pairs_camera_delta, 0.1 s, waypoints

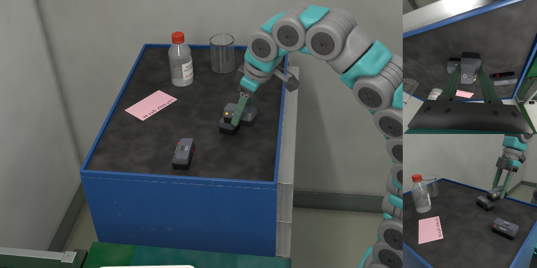R 93 -46 1309, -22 65 72, -49 57 -66, 39. Camera 1686, -7 -79 -61

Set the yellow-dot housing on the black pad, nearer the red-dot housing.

position x=-3 y=+10 z=-14 rotation rx=-1.1 ry=-8.0 rz=-5.0 grip=-8
